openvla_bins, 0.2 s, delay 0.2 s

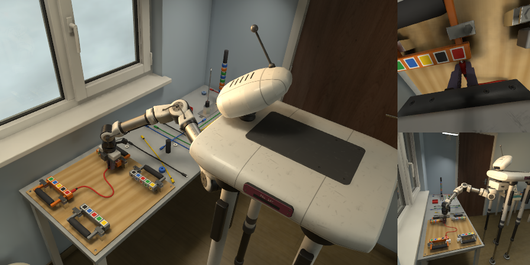R -449 173 1572, -12 76 64, 79 46 -40, 12. Base. Camera 1155, 7 -80 -60

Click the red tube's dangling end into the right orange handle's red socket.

130 127 131 129 128 128 1 128 128 128
